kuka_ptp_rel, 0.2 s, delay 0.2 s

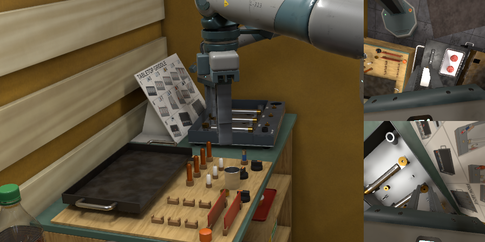R joints 75 81 -91 82 -90 74 -27, 491 -691 928, 0 0 -100, 46 -89 0, 26. L joints 113 56 -97 110 106 -97 54, 542 327 1199, 0 1 -100, 0 100 1, 28. Torso joints 793. Base. Camera 629 1234 1528, -1 -95 -31, -100 3 -6

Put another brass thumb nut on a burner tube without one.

R: PTP_REL {A1 -0.06, A2 0.03, A3 0.03, A4 0.02, A5 0.05, A6 -0.06, A7 24.08}
R: GRIP(0.0)
